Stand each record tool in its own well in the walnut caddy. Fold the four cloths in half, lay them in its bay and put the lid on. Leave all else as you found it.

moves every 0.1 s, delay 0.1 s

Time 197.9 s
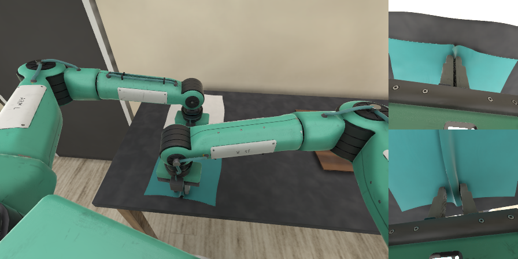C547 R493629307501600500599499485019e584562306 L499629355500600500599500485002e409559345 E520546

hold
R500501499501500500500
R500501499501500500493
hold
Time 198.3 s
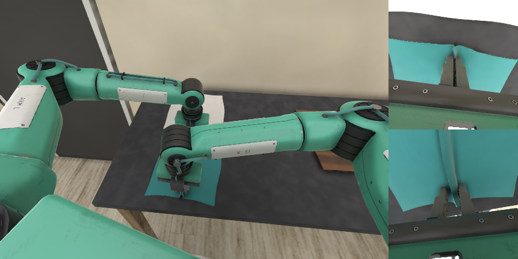C547 R493629307500600500599500485019e585563306 L499629355500600500599500485002e409559345 E520546

hold
hold
R499501499500500500495
hold
R500501499500500501503
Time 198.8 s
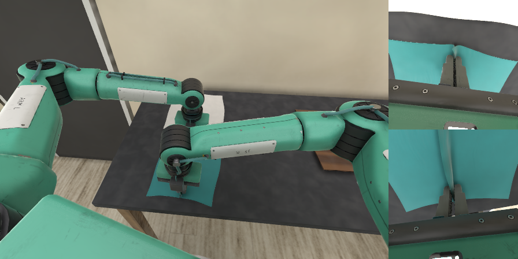C547 R493629307501600500599499485006e584562306 L499629355500600500599500485002e409559345 E520546

hold
R500501499500500500497
hold
hold
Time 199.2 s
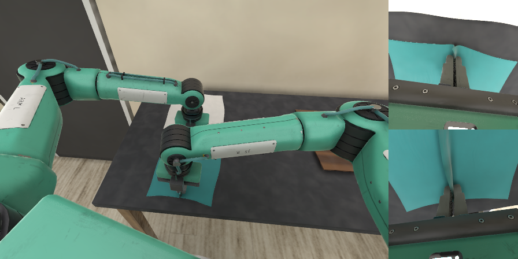C547 R493629307500600500599500485004e584563306 L499629355500600500599500485002e409559345 E520546

R500501499500500501497
hold
hold
hold
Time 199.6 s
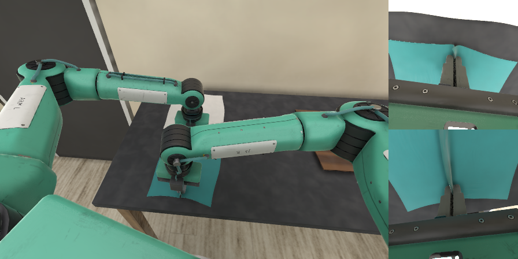C547 R493629307500600500599500485002e585563306 L499629355500600500599500485002e409559345 E520546

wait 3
R500499499 L500499499
R500497499 L500497499
R500494499 L501493499
R501490498 L501489498
R501486498 L501486498
R501483499 L500483499
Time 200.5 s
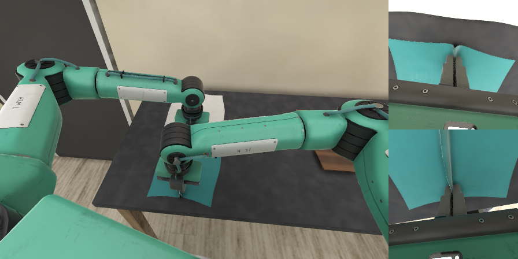C547 R493627306500600500599500485002e585561306 L499627355500600500599500485002e409558344 E520546

R500480499 L500479499
R501477499 L500477499e498488499
R501473499 L501474499e501486500
R501471499 L501471498
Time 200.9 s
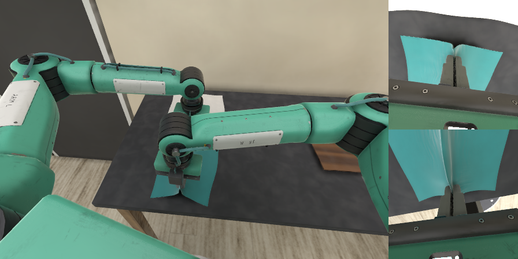C547 R493620307500600500599500485002e585557306 L499620355500600500599500485002e408554344 E520546

R500470499 L501470498
R500472499 L500471498
R500469499 L500469499
R501469499 L500469499
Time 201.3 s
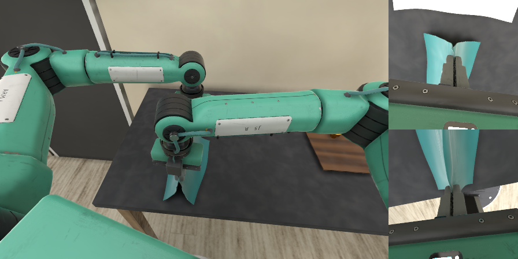C547 R493608307500600500599500485002e586551306 L499607355500600500599500485002e408550344 E520546

R501470499 L500470498
R501471499 L501471498e501485498
R500473499 L501473499
R500475499 L501475499
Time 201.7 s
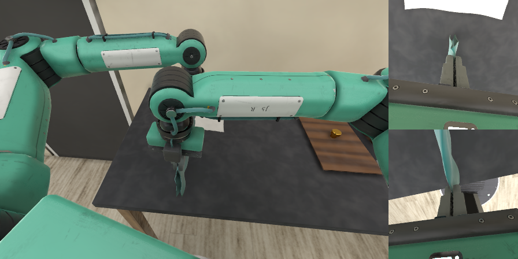C547 R493595307500600500599500485002e586544305 L499594355500600500599500485002e408543343 E520546

R500478499 L501478499
R501482498 L500482498
R501486499 L500485498
R501488499 L501488499
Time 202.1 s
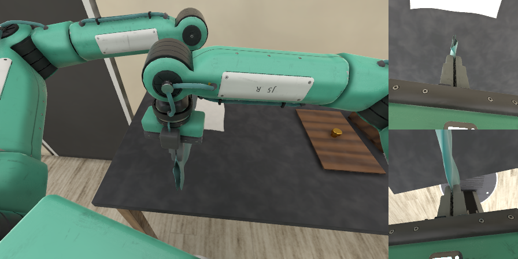C547 R493585307500600500599500485002e585539304 L499585355500600500599500485002e408539343 E520546

R500492499 L501492499
R500495499 L501495499
hold
hold
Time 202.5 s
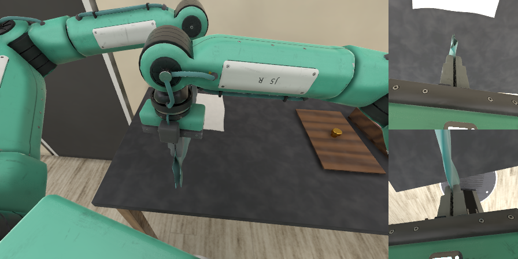C547 R493581307500600500599500485002e585537304 L499581355500600500599500485002e409537342 E520546

R501499498
hold
hold
hold
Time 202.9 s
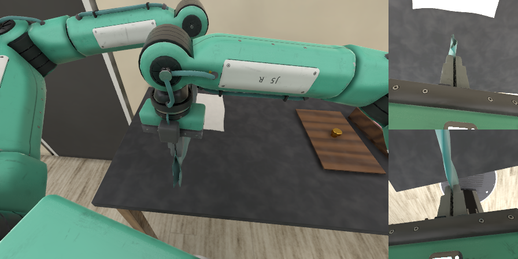C547 R493581307500600500599500485002e585537304 L499581355500600500599500485002e409537342 E520546

hold
hold
B500499500
B502495500
